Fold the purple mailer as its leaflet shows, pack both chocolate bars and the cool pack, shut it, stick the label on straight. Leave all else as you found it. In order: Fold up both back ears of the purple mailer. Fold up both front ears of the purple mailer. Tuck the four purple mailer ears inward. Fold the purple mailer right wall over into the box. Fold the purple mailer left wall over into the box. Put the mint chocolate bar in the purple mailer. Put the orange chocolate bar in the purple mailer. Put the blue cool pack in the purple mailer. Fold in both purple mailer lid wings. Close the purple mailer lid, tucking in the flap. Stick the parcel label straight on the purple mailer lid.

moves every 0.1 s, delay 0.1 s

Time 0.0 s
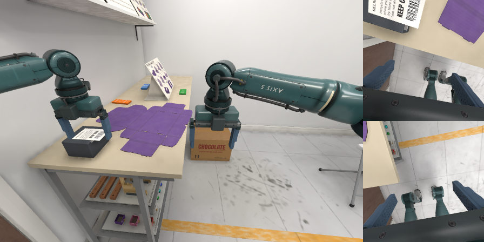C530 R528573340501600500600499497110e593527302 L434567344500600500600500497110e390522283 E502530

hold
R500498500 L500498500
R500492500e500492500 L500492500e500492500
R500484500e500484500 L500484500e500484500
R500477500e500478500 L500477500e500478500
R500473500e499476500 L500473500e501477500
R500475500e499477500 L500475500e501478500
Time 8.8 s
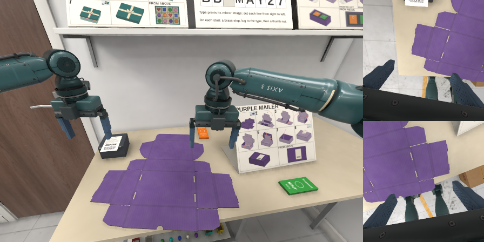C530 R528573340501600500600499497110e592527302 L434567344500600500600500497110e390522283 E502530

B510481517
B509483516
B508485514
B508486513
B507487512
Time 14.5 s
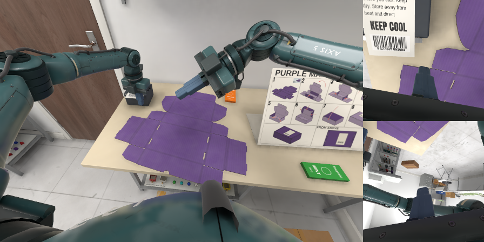C546 R500554329414549486532529410000e607531290 L459608385500600500595500470000e422537320 E511546

R490464532453531530500e507517497
R501473541449531529500e506517496
R510483549446532528500e505517496
R520497554442532528500e506515495
R528512555441532527500
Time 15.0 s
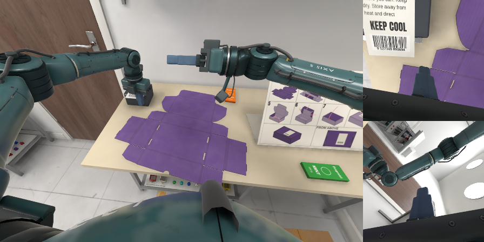C546 R496538346402501522481448417000e609539288 L459609385500600500595500470000e422538320 E511546

R534530554439532526500
R540545550439533526500
R545559543438535526500
R548567533440537525500
R549571522441538524500e498504501
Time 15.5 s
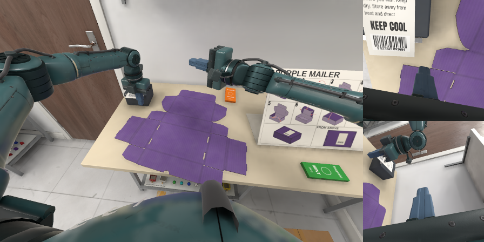C546 R515555373431514571500402520000e611544287 L459608385500600500595500470000e422538320 E511546

R550571511444540522500e497497503
R549566499449542519500e496494504 Le502497501
R546559490453542517500e496494504
R542549483458542514500e495494504
R537541478463540511500e495495504
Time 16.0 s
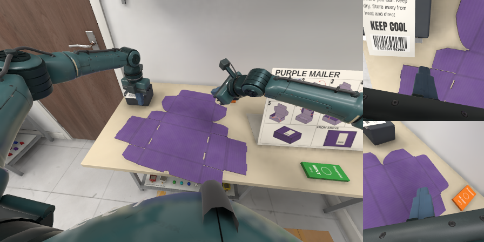C546 R537587377467563570561457567000e610544288 L459608385500600500595500470000e422537320 E511546

R532532474467538508500e495494504
R529525473471536506500e495492505
R524517473474533504500e495492504
R520513474477530503500e497495502
R515508476480526502500e496495503
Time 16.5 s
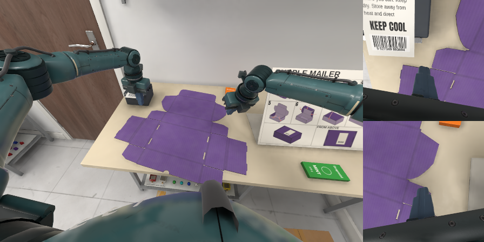C546 R555605365492593535598501520000e608541289 L459608385500600500595500470000e422536320 E511546

R512507478483522500500e497497502
R509501483486518499500e496495503
R507501485489514499500e498497501
R505500489492511500500e498498502
R503500493495507500500
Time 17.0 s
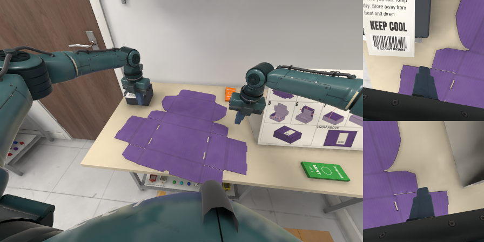C546 R563608353500600505597501475000e606539291 L459608385500600500595500470000e422537320 E511546

hold
R501500499
hold
hold
hold
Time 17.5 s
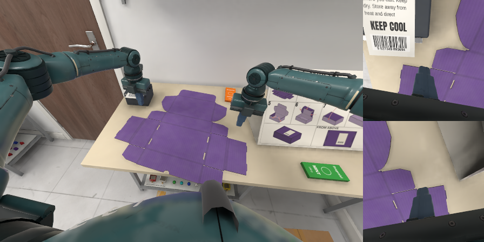C546 R564608351500600500595500469000e606539291 L459608385500600500595500470000e422537320 E511546

R489510505 L511510499
R479520510499500500500 L523519497
R474526513 L529525496
R476525513 L526524497
R481523509 L521522497
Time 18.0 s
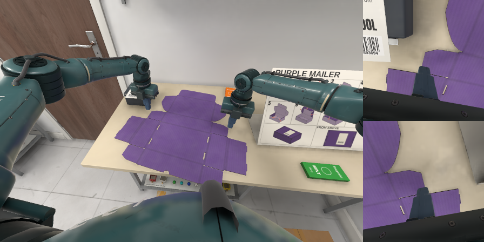C546 R557615354500600499595500469000e599543295 L466615384500600500595500470000e427540322 E511546

R487521506 L514520498500500500500
R494519503 L507518499
R497516501 L502516500
R500510500 L501510500
hold
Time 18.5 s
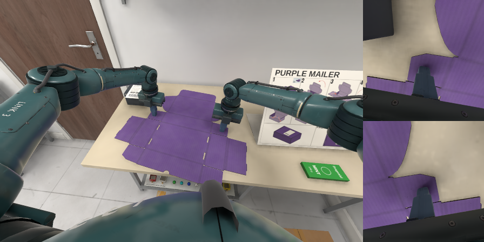C546 R551625358500600500595500470000e591550298 L473625383500600500595500470000e433546324 E511546

hold
R496506506500494500500 L493506491499495500500e489495498
R492506512500489500500 L485506483499490500500
R488506515500487500500 L480506477499487500500
R488504514500488500500 L480504477499487500500
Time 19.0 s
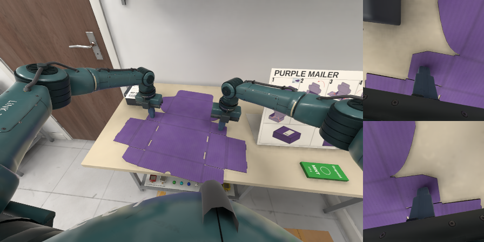C546 R550625360500600500597500477000e588550299 L470625380500600501597500476000e428544323 E511546

R492496509500492500500 L487497484499492500500
R498487503 L492489493
R511483497e516486497 L489484499
R523486492500501501500 L481485501500501500500
R531492489500502500500 L473491503500502500500
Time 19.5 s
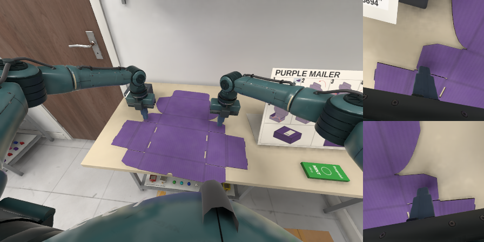C546 R550620362501600500599499488000e585548300 L463620374500600500599500487000e418540319 E511546

R530495489500502500500 L472494504500502500500
R520496493 L480496502
R508498497 L492498501
hold
L500501500
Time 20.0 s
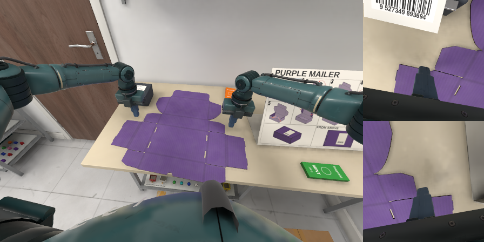C546 R560618358500600500599500486000e597545296 L453618375501600500599499485000e412539316 E511546

R500502500500501500500 L501502501500501500500
R500507498500502500500 L504507506500503500500
R501514497500504500500 L508513511500505500500
R501516497500504500500 L507515510500504501500e517505508
R501514498500503500500 L504514506
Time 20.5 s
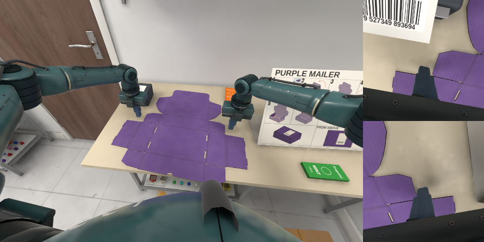C546 R560622358500600500598500482000e597547296 L456621378501600500598499481000e415541317 E511546

R500512498 L501511503
R500511499 L500511501
R500506500 L500507500
R500505500
hold
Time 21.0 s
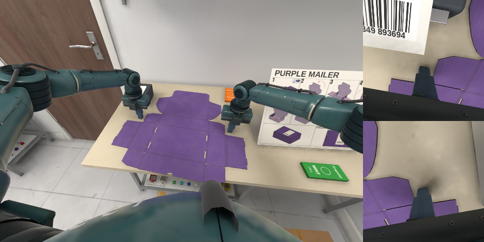C546 R560626357500600500598500480000e596550296 L456625379500600501598500480000e419544319 E511546

hold
R496504501 L504504499
R493503502 L507503499
R490502502 L510503498
R489502502 L511502498
R493498502 L509499498
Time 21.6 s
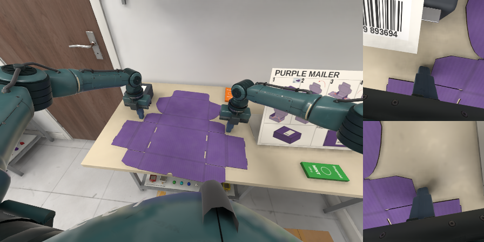C546 R558626358501600500598499480000e595550296 L457625379499600500598501480000e419543319 E511546

R496494501e499494501 L506494498
R497489501e500491502 L505490499
R495487501 L506487499
R494486501 L507487499
R494487501 L506488499
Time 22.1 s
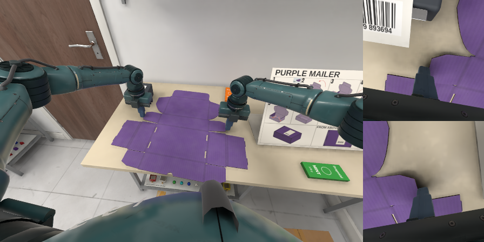C546 R557622358501600499598499480000e594547297 L459622378499600500598501480000e419542319 E511546

R500495500 L499496500
R507506498 L492506501
R508515498 L492515501499500499500
R504517499 L497517500
R498512501 L503512500
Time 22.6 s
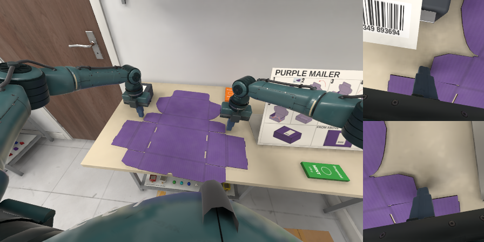C546 R558622357500600500598500480000e596547296 L458622378500600500598500480000e418542319 E511546

R494504502500500501500 L505504499500500499500
R494496502502500507500 L506497499499500493500
R495493501503500513500 L505493499498500487500
R493490501503500516500 L507490498497500484500e487501493
R491488501504500517500 L508488498497500483500e489501495
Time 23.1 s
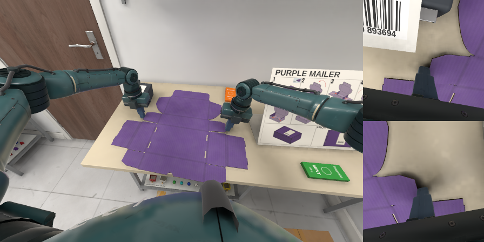C546 R557624358489599502597511480000e598550294 L459623378512599498597488480000e417545318 E511546

R489487502505500516500 L511488498498500483500
R487487502506501515500 L513488498500500484500
R484487503507501509500 L516488497503499489500
R480488504507502504500e504494498 L520489496505498494500
R472488505507502501500e496491505 L529489495506498497500
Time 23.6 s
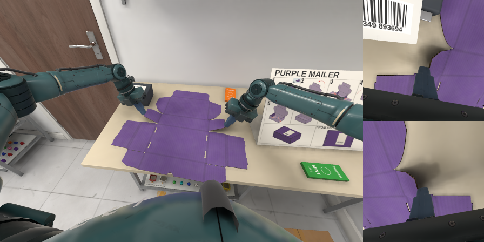C546 R553617359469594512592533481000e607551289 L463616378534594499592466481000e410545315 E511546

R469488506507503499500 L530488495507498498500
R467488507 L533488494
R466491507 L533492493502499499500
R467500507 L534500494
R468508507 L533508494e518500510
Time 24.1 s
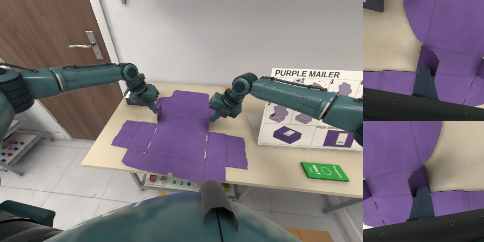C546 R536612362470593519592534481000e601548293 L480612374536593507592466481000e411542315 E511546

R471516505 L529516494
R477521505 L523521496
R485522503 L515522496
R491519502501500500500 L509519498
R496511501 L504511499
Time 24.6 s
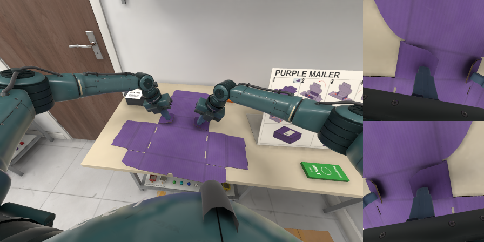C546 R524621364470593519592534481000e589553298 L492621371536593506592466481000e419545319 E511546

hold
R500502500
hold
R501500500 L500500500
R506488499e508490499 L495488501500500500500
R514476498e516483497 L487476502
R523471496 L478472504
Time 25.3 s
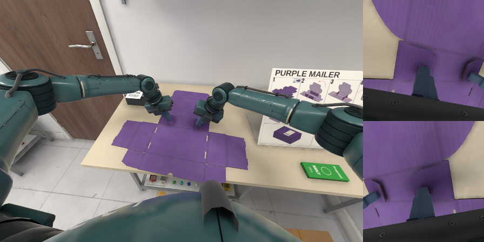C546 R524621364470593520592534481000e589553298 L492621371536593506592466481000e419546319 E511546

R528478494 L472478505
R532488493 L468488506
R533495490499499500500 L465495503499500501500
R531500474496499495500 L461501488498501506500e479491488
R526504457493498490500e524489485 L459504470497501512500
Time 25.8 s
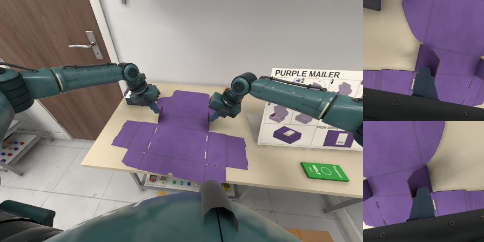C546 R539612361470593520592534481000e602548292 L477611374536593507592466481000e410542314 E511546

R519505446492498489500e521486486 L461505458497501514500e471489481
R514505443492499490500e519488486 L464505453497501513500e470496477
R510509439492500490500e517493487 L467509448497501511500e471498476
R507509439493499491500e514495488 L471508447497501510500
R505511439494499491500e511497490 L474510446497501510500
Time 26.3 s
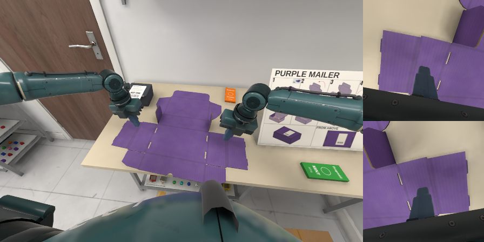C546 R548614338484598509597517480000e614543285 L459614356517598502597483481000e395538303 E511546

R503513443494500492500e507501493 L476513449498500509500
R500518452496500493500e501505498 L482518457499500508500
R497521464498500495500 L488521467500500506500
R497521481499500497500 L495520482
R499518493 L498517493
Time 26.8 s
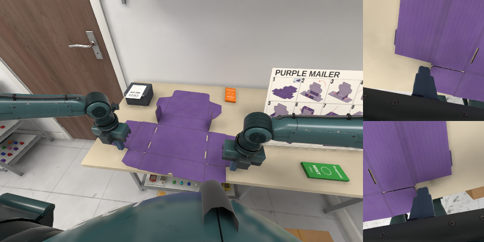C546 R550621308499600501598501480000e617544282 L446621330501600500598499480000e386538293 E511546

R500510500 L500510499
hold
hold
R497503499 L502504498
R494502497 L505503497
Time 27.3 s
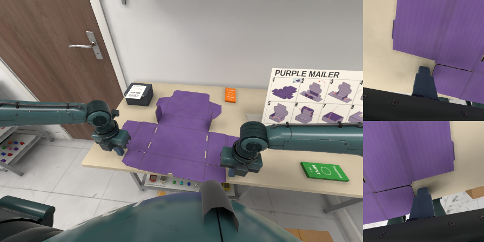C546 R549625307500600500598500480000e616546282 L446625328500600500598500480000e386540293 E511546

R491502498 L507503496
R490501499 L510502496
R492498500 L509499496
R495493500 L506494498
R496488501 L505489499
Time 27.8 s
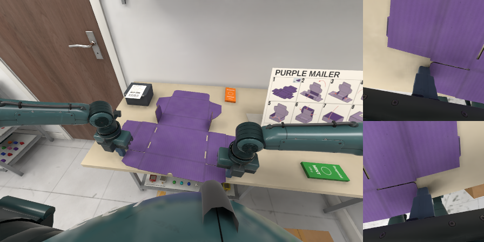C546 R547625306501600500598499480000e614546284 L448625327499600500598501480000e387540294 E511546

R495487502 L506487499
R493487502 L507487499
R494488501 L505488499
R500495500 L499496501
R507506499 L493506502
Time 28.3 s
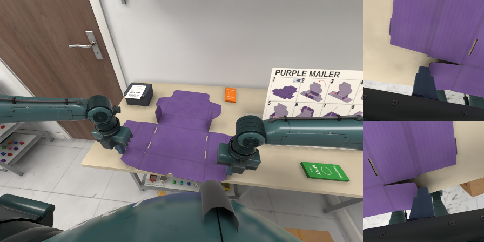C546 R546620306501600500598498480000e614544284 L449620326499600500598501480000e386538293 E511546

R508515499 L492515502
R504517500 L497517501
R498512501 L502512500
R494504501500500501500 L506504499500500499500
R494496501501500506500e505496496 L506497498499501494500
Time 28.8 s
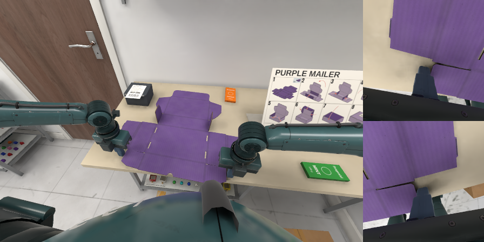C546 R548625306500600500598500480000e615547283 L447625327500600500598500480000e386540293 E511546

R495492501503500513500 L505493499498500487500
R494489502504500517500 L507489499497500483500
R492488502504500517500 L509488498497500483500
R490487503504500516500 L510487498498500483500
R488487503505500515500 L512488498499500485500
